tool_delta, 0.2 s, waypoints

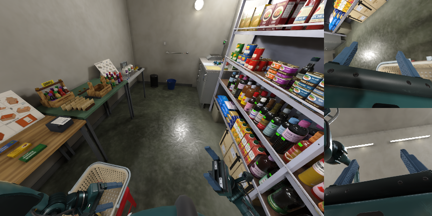R 172 393 215, -62 -75 23, 34 1 94, 100. L -216 610 176, 69 64 33, -42 73 -54, 91. Base. Head 10 35. Camera 1439, 0 57 82, 100 0 0

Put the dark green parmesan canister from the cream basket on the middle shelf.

L493530491489501515500 B500500500
